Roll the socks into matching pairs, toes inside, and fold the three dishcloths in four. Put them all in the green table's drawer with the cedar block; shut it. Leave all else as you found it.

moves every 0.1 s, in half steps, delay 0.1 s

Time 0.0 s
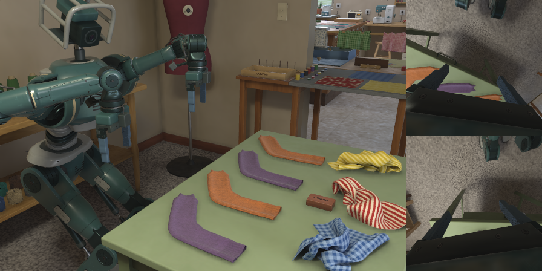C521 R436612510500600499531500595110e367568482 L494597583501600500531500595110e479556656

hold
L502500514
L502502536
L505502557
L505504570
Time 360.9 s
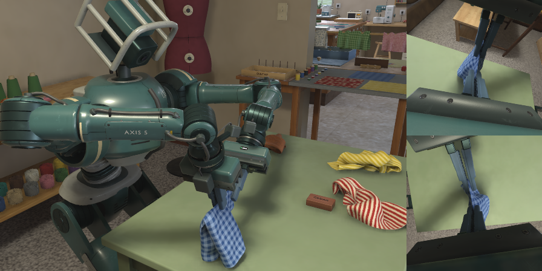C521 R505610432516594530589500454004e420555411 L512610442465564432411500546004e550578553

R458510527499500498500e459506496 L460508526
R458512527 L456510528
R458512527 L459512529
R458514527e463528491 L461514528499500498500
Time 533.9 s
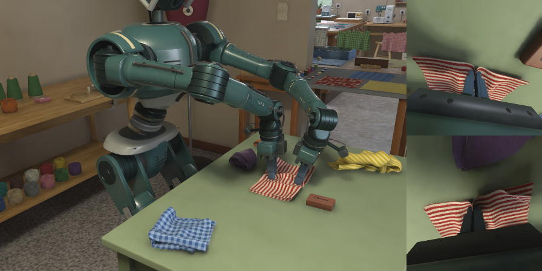C521 R551641524507600496550500587003e503553475 L571639515478597513451500413004e568571580

hold
hold
hold
R498494501 L502492499
R498482501 L502480499
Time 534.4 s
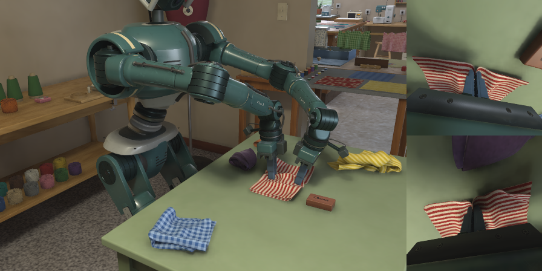C521 R551641524508600495550500587003e503552475 L571639515478597513451500413003e568571580

R498470501 L502470499
R498466501 L499466498
R500472500 L500470500
R500480500 L502478499
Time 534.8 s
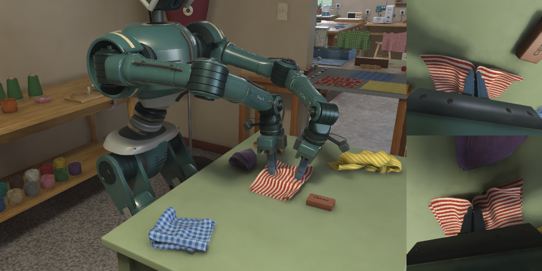C521 R551635524508600495550500587003e502549474 L571632514478597513451500413003e569568581

R498490501
L500496500
L500498500
hold
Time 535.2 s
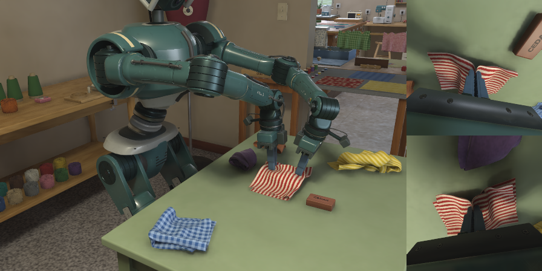C521 R551633524508600495550500587003e502548473 L571630515478597513451500413003e569567581

hold
R501486497500488500500 L504486502500490500500
R501472494500478500500 L507472503500480500500
R503458493500474500500e491470489 L509458506500474500500
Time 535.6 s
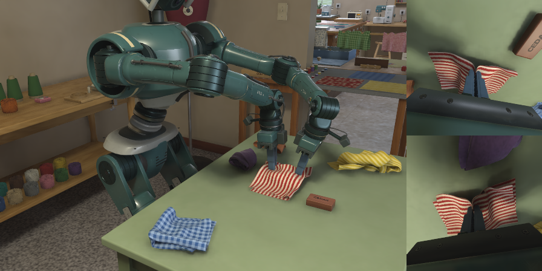C521 R552631523508600496545500589003e501547472 L571629515477597511455500411003e570566582

R502454492500474500500 L510454508502474499500
R503450491500472500500 L513452508502472499500
R503454491500474500500 L513454508500472500500
R504460492500474500500 L514460510500474500500
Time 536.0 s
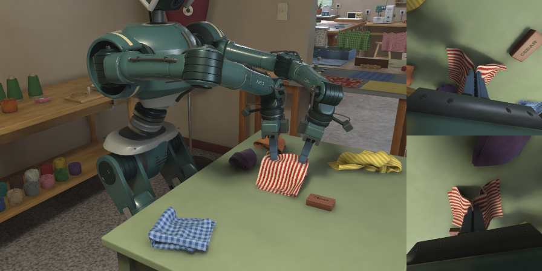C521 R552621521509600497527500596003e499541470 L573619516476597507473500404003e573562587

R507468493500472500500 L515466512500474500500
R512476492500468500500 L516476513500468500500
R516482492500464500500 L517482515500464500500
R522486493500462500500 L518486517500462500500
